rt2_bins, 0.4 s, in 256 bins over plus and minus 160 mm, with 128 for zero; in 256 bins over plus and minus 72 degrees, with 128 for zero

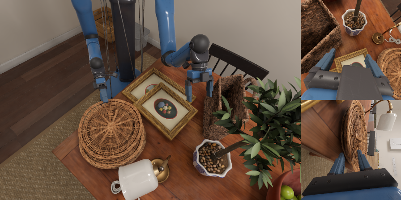R 505 -127 58, 89 19 -42, 41 9 91, 40. L 635 321 256, 60 11 -79, 19 -98 0, 94. Camera 986 5 812, -52 14 -84, 12 99 9

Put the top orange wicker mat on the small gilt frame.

0 131 128 128 130 121 128 146 128 128 128 128 128 128 0
